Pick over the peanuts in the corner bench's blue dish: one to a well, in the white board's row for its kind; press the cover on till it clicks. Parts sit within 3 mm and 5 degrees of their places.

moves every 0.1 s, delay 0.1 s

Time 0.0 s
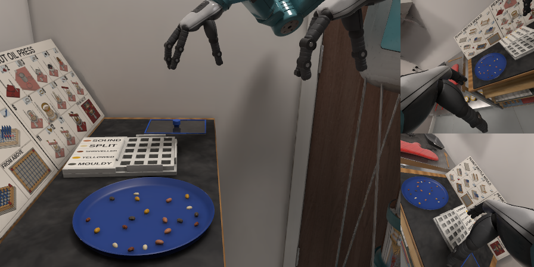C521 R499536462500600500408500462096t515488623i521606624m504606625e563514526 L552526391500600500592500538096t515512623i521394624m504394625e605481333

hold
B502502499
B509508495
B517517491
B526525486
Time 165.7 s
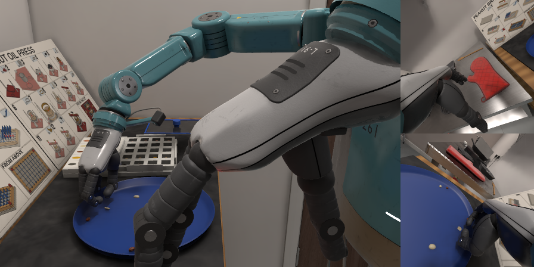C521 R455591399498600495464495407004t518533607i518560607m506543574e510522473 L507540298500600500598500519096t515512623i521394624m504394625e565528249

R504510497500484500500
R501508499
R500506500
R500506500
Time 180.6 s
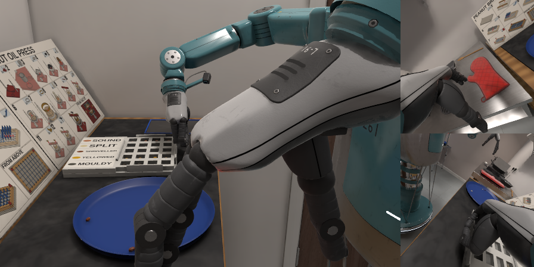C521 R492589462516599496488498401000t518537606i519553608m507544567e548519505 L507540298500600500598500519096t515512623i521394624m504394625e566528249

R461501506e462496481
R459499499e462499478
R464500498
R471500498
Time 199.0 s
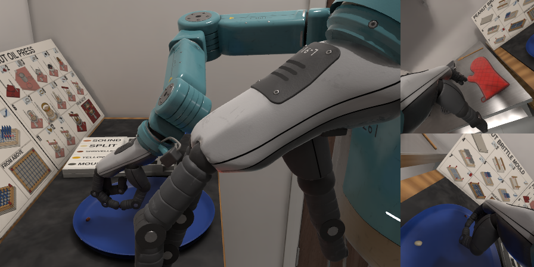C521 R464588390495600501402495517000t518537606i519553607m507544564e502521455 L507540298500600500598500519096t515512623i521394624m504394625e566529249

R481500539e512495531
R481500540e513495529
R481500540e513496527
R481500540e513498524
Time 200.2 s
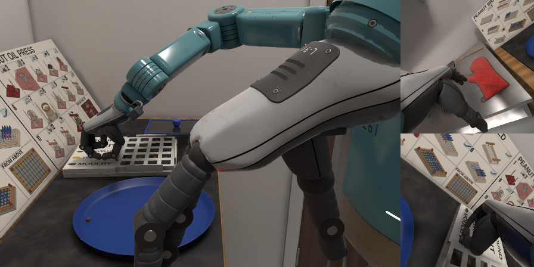C521 R445589442495600501402495517000t518537606i519553607m507544564e521519487 L507540298500600500598500519096t515512623i521394624m504394625e566528249

R513500535
R525500526
R532500514
R532500505
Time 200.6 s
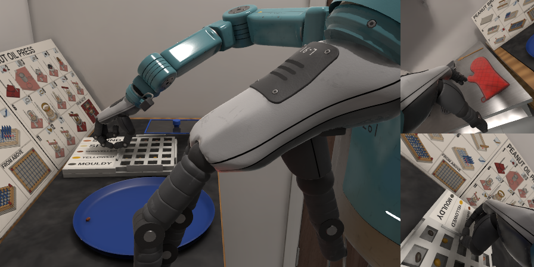C521 R450589457495600501402495517000t518537606i519553607m507544564e532519496 L507540298500600500598500519096t515512623i521394624m504394625e566528249

R528500501
R522500500
R515501500
R509502500
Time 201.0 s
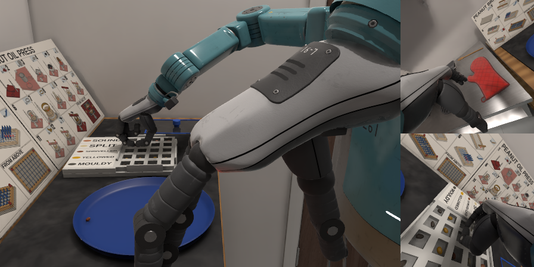C521 R462588458495600501402495517000t518537606i519553607m507544564e540519502 L507540298500600500598500519096t515512623i521394624m504394625e566528249

R505502500
hold
hold
hold
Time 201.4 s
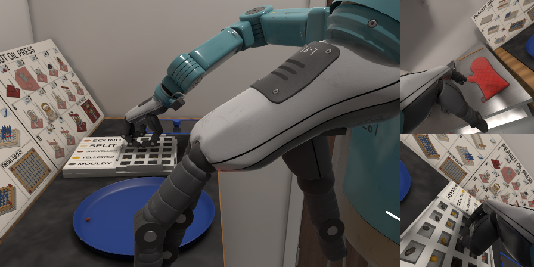C521 R465589458495600501402495517000t518537606i519553607m507544564e542520502 L507540298500600500598500519096t515512623i521394624m504394625e566528249

R499504500
R499508500t500502499i500498499
R500507500t500501500i500499500
Rt500499500i500501500
Rt500498500i500502500
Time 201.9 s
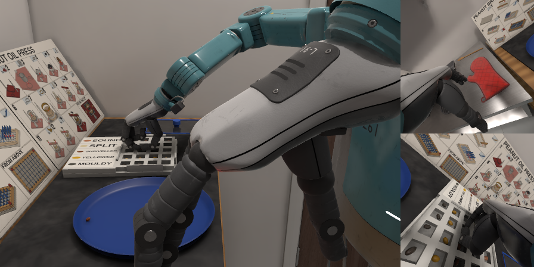C521 R465591458495600501402495517000t518537606i519553607m507544564e541520502 L507540298500600500598500519096t515512623i521394624m504394625e566528249

Rt500497500i500503500
Rt500496500i499506500m500499503
Rt500498500m500500506
Rt500499501i499504500
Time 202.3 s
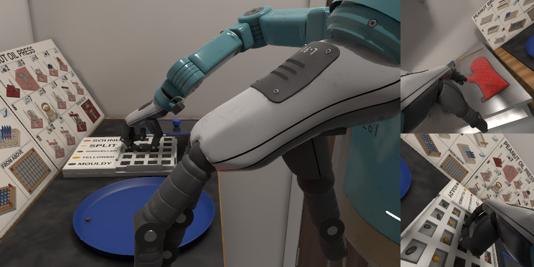C521 R465591458495600501402495517001t518534605i519556607m507544565e541520502 L507540298500600500598500519096t515512623i521394624m504394625e566528249

R500499500m499500506
R500494500m499499504
R500489498500499500500
R501486491m500500502
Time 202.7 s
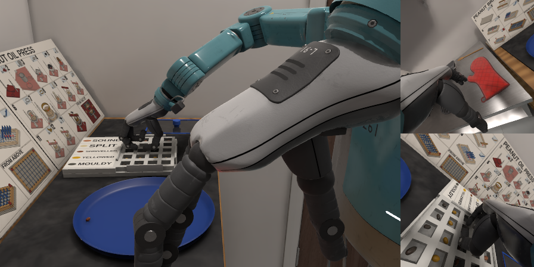C521 R465590458495600501402495517004t518533606i518561608m506543572e542520502 L507540298500600500598500519096t515512623i521394624m504394625e566528249

R503487481499498500500
R506490464498496500500m500501501e485495492
R508494450497494500500e476495486
R509495442497493500500e471497482
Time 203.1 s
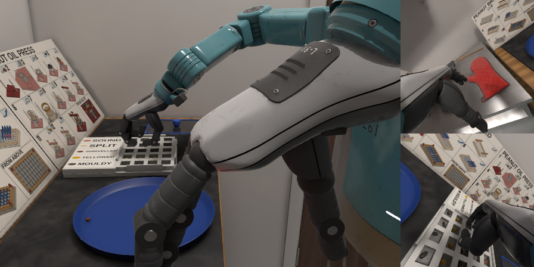C521 R466585450495600499401496514004t518533606i518561608m506543574e539519501 L507540298500600500598500519096t515512623i521394624m504394625e566528249

R510497441497493499500e468499477
R510497441496494499500e467499473
R510499441496494499500e467500470
R509500441497493499500e468502467
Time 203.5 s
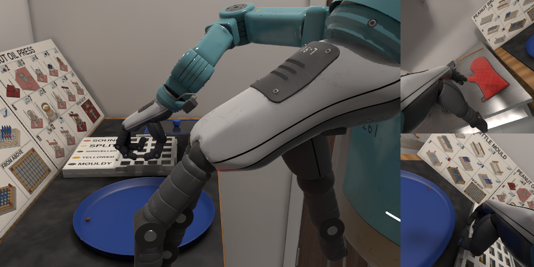C521 R470584425496600494400496504004t518533606i518561608m506543574e526518492 L507540298500600500598500519096t515512623i521394624m504394625e566528249

R509501442497493499500e470504465
R509502442496494499500e472505462
R510503441496494499500e474505459
R510504441496493499500e477505456
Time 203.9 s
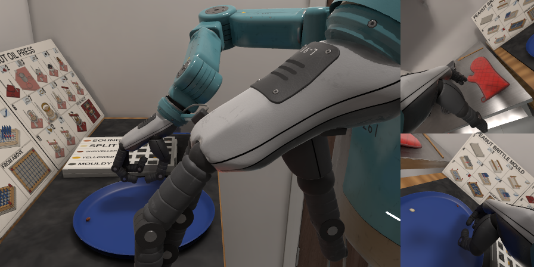C521 R474584399498599489400498495004t518533606i518561608m506543574e512519477 L507540298500600500598500519096t515512623i521394624m504394625e566528249

R509506444496493500500e481507457
R507515457497495500500
R504521473498497500500
R503516488
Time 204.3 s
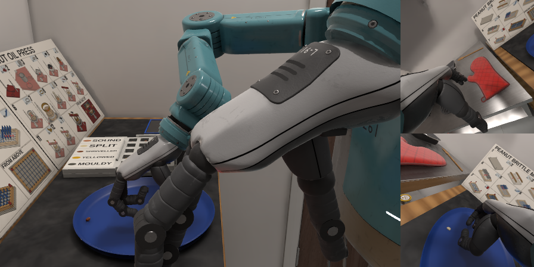C521 R477587377500599484401498486004t518533606i518561608m506543574e504522459 L507540298500600500598500519096t515512623i521394624m504394625e566528249

R501506496
R500500500500500500500
hold
hold
